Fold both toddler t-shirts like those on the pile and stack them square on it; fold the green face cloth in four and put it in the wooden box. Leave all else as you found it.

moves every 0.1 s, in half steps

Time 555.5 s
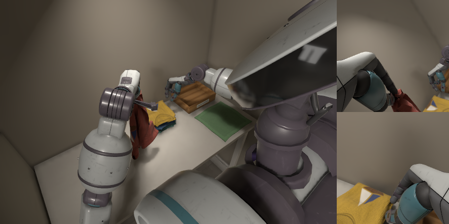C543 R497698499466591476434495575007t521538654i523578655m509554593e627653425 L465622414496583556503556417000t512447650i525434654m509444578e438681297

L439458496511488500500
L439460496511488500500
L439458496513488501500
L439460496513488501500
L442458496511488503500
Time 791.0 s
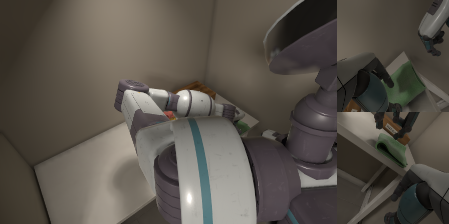C543 R632740437502598520454483587016t521533654i523584655m509554593e687681299 L586715455494596529423514438024t521473653i522410655m509446593e463622405

Le482564468
Le484564466
Le486564465
L500500500e490564464
L500502498500502500500e494558466
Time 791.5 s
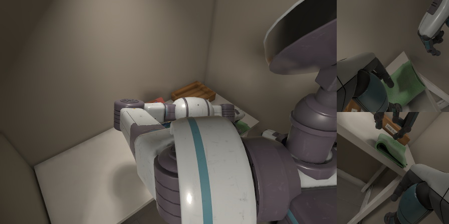C543 R632740437502598520454483587016t521533654i523584655m509554593e688681299 L587715455495596529423514438024t521473653i522410655m509446593e459638397

hold
hold
hold
L500502500
hold
hold
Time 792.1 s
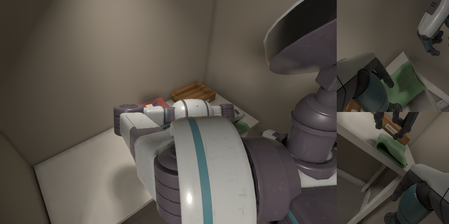C543 R632740437502598520454483587016t521533654i523584655m509554593e687681299 L586715455495596529422514439024t521473653i522410655m509446593e459642394

L500508498
L500518498
L501524496
L500522498
L502520498
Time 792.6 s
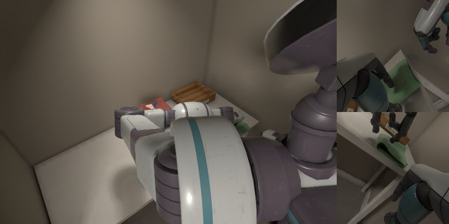C543 R632740437502598520454483587016t521533654i523584655m509554593e687681299 L586719454495596529422514439024t521473653i522410655m509446593e459644393

L502520498
L503522496
L501522496
L500514498500500502500
Li500501500
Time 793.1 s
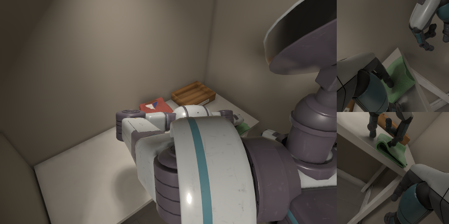C543 R632740437502598520454483587016t521533654i523584655m509554593e687681299 L587723454495595529422514439025t521473653i522410655m509446593e461647392

hold
hold
L502502500t500497500i500503500
L504504503t500496500i500505500
L504504503
L504504503498500500500t500497500i501505500
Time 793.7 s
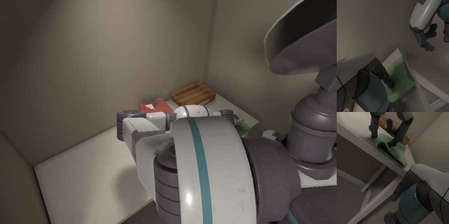C543 R632740437502598520454483587016t521533654i523584655m509554593e687681299 L587723454494595529422514439020t521470653i522413655m509446593e461647392

L504504503t500497501i501505500
L504504503i501505500
L504504503t500497500i501505500
L504504503t500495500i501505500
L504504503t500495500i501506500
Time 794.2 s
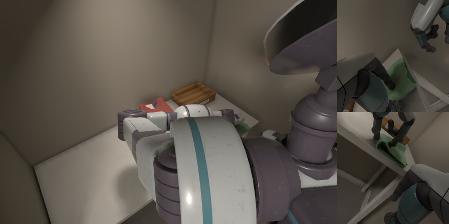C543 R632740437502598520454483587016t521533654i523584655m509554593e687681299 L588723455495596529422514439013t522466653i523418655m509446593e462647392

L504504503t500496500i501506500
L504504503t500495500i501506500
L504506503t500495500i501507500
L504506503t500495500i501507500
L504506503t500494499i501508499
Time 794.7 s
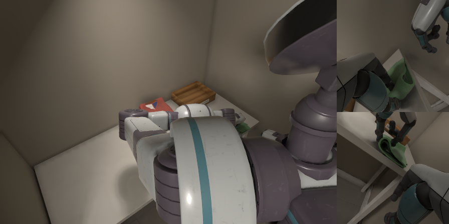C543 R632740437502598520454483587016t521533654i523584655m509554593e687681299 L589723456495596529423515438005t521461654i523424656m509446593e463647393

L506508503t500493499i500503499
L506508503i501508498
Lt502485496i503517495m500500497
Lt503477492i504525491m500501496
Lt503473490i505527489
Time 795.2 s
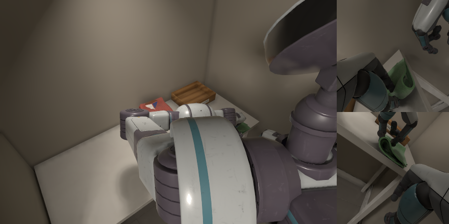C543 R632740437502598520454483587016t521533654i523584655m509554593e687681299 L590722457495596529422514439000t521457653i524430655m509446591e464647393

Lt503475491m500500496
Lm500500496
Lm500500496
Lm500500496
Lm500500496
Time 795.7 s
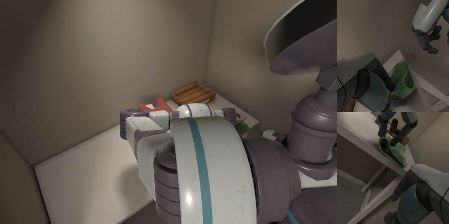C543 R632740437502598520454483587016t521533654i523584655m509554593e687681299 L590722456495596529422514438000t521456653i524430655m509446585e464647394

Lm500500496
L502504502m500500497e503494507
L505492505m500499497e506488511
L509482508e508484512
L510472510m500498498e508484512
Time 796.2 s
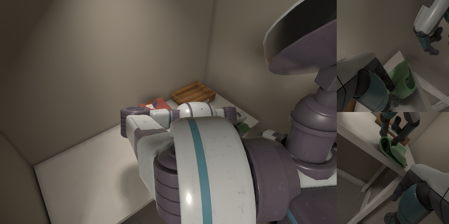C543 R632740437502598520454483587016t521533654i523584655m509554593e687681299 L591721457495596528422514438000t521456653i525431655m509445580e465645395

L510466510e506482513
L509466506e504482513
L509464508e504480513
L506462509e502476513
L505464507e502478513
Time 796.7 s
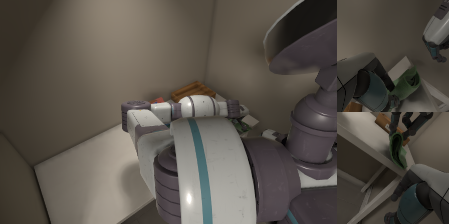C543 R632740437502598520454483587016t521533654i523584655m509554593e687681299 L593712459494596529422514439000t521456653i525431655m509444578e466640398

L503460507e500478510
L502456509e498474512
L500450510e495470513
L498450512e494468513
L495444517e492464513
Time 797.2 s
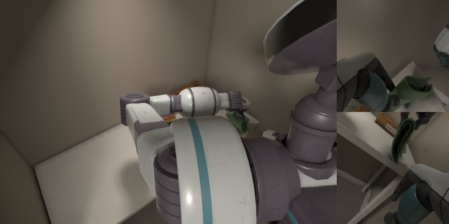C543 R632740437502598520454483587016t521533654i523584655m509554593e687681299 L594700462494596529422514439000t521456653i525431655m509444578e465634401

L492444521e492462511
L490452522e492466511
L485460524e490470508
L483468527e489474506
L480472533e487474504
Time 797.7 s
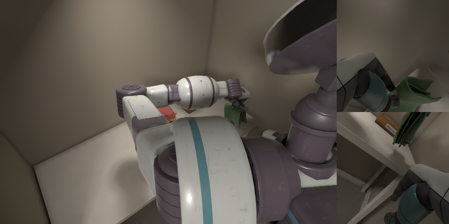C543 R632740437502598520454483587016t521533654i523584655m509554593e687681299 L591689467494596529422514439000t521456653i525431655m509444578e463625404

L477476538500502500500e487472504
L468476549e485470503
L463478556500502500500e483470503
L458482561e486472501
L455486567500502498500e487472502
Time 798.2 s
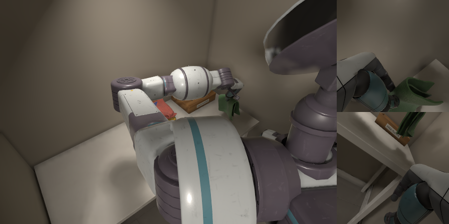C543 R632740437502598520454483587016t521533654i523584655m509554593e687681299 L583683480495596529421513440000t521456653i525431655m509444578e459618404

L452486572500502498500
L449492578500504500500
L460496562
L477496534
hold
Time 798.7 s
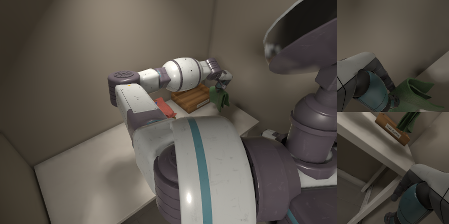C543 R632740437502598520454483587016t521533654i523584655m509554593e687681299 L573681495495596529420514441000t521456653i525431655m509444578e458613405

hold
hold
hold
hold
hold
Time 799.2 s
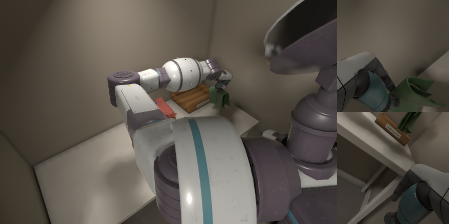C543 R632740437502598520454483587016t521533654i523584655m509554593e687681299 L573681495495596529420514441000t521456653i525431655m509444578e458613405

hold
hold
hold
hold
hold
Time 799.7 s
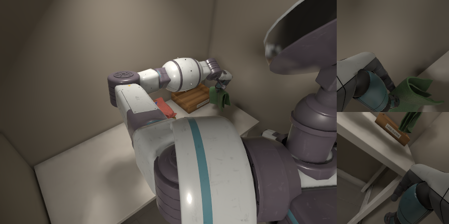C543 R632740437502598520454483587016t521533654i523584655m509554593e687681299 L573681495495596529420514441000t521456653i525431655m509444578e458613405

hold
hold
hold
hold
hold
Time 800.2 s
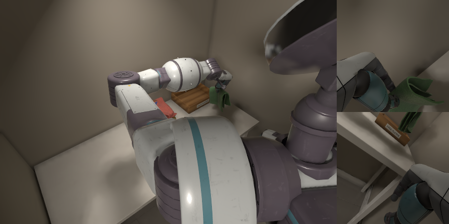C543 R632740437502598520454483587016t521533654i523584655m509554593e687681299 L573681495495596529420514441000t521456653i525431655m509444578e458613405

hold
hold
hold
hold
hold
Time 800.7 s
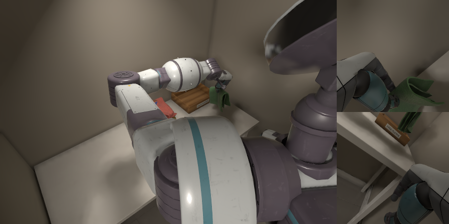C543 R632740437502598520454483587016t521533654i523584655m509554593e687681299 L573681495495596529420514441000t521456653i525431655m509444578e458613405

hold
hold
hold
hold
hold
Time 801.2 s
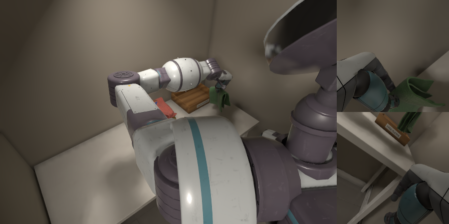C543 R632740437502598520454483587016t521533654i523584655m509554593e687681299 L573681495495596529420514441000t521456653i525431655m509444578e458613405

L486498530
L473498560
L463496577e516482513
L466498571e518482513
L469496567e520488512
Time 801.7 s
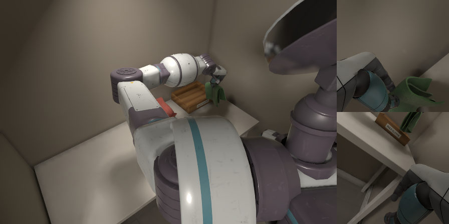C543 R632740437502598520454483587016t521533654i523584655m509554593e687681299 L567681508495596528420513441000t521456653i525431655m509444578e461610407

L470496564e522494510
L471500560e523498508
L473500556e523500508
L474498552e523502508
L475500548e523504506
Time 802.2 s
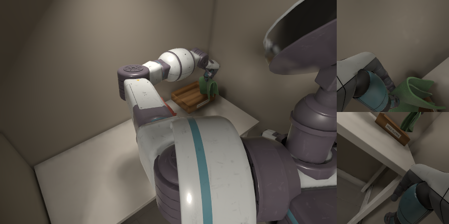C543 R632740437502598520454483587016t521533654i523584655m509554593e687681299 L560680523495596528420514441000t521456653i525431655m509444578e467610410

L478500543e525506507
L478500541e525506507
L481504539
L481508537
L481512535
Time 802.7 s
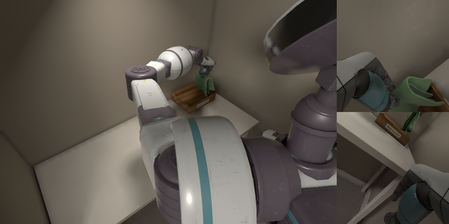C543 R632740437502598520454483587016t521533654i523584655m509554593e687681299 L555681534495596528420514441000t521456653i525431655m509444578e474612411

L484514532
L487520524
L490520519
L494520511
L495520505
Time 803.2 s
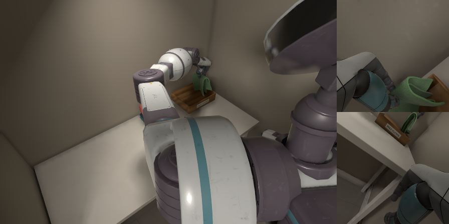C543 R632740437502598520454483587016t521533654i523584655m509554593e687681299 L552686539495596529420514441000t521456653i525431655m509444578e480616412

L498524500
L498526500
L500528500
L500528502
L500530502
